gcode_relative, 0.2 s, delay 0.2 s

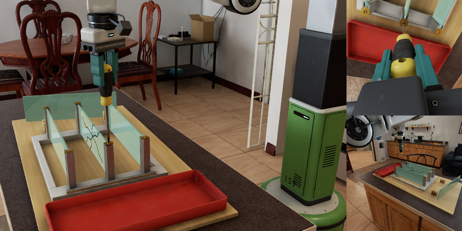R 869 237 305, 0 -2 -100, -89 -45 1, 31. Base. Camera 1111 1123 551, -40 -85 -35, -90 43 1

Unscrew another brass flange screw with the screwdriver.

G91 G1 X0.0 Y0.0 Z0.0 A-0.3 B0.1 C23.3 S21.9
